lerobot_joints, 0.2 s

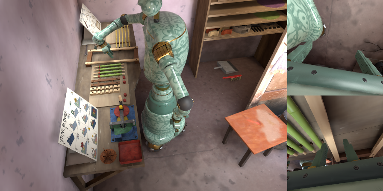R joints 64 53 -77 83 128 -120 -107, 399 -349 885, -44 4 -90, -5 -100 -2, 40. L joints -24 62 -67 97 -14 -36 103, -22 361 636, 6 -4 -100, 8 100 -4, 110. Torso joints 377. Base. Camera 290 1253 2020, -7 -68 -73, -99 14 -4
{"right_j1.pos": 63.7, "right_j2.pos": 52.6, "right_j3.pos": -76.6, "right_j4.pos": 82.9, "right_j5.pos": 128.5, "right_j6.pos": -120.5, "right_j7.pos": -106.8, "right_grip.pos": 36, "left_j1.pos": -23.6, "left_j2.pos": 61.6, "left_j3.pos": -67.4, "left_j4.pos": 97.1, "left_j5.pos": -13.5, "left_j6.pos": -35.8, "left_j7.pos": 103.3, "left_grip.pos": 100, "t1.pos": 376.8, "forward.pos": 0.0, "left.pos": 0.0, "turn_left.pos": 0.0}

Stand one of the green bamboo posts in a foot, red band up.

{"right_j1.pos": 67.2, "right_j2.pos": 45.3, "right_j3.pos": -81.2, "right_j4.pos": 79.5, "right_j5.pos": 136.0, "right_j6.pos": -126.3, "right_j7.pos": -99.2, "right_grip.pos": 36, "left_j1.pos": -23.6, "left_j2.pos": 61.6, "left_j3.pos": -67.4, "left_j4.pos": 97.1, "left_j5.pos": -13.6, "left_j6.pos": -35.8, "left_j7.pos": 103.4, "left_grip.pos": 100, "t1.pos": 376.7, "forward.pos": 0.0, "left.pos": 0.1, "turn_left.pos": 0.0}
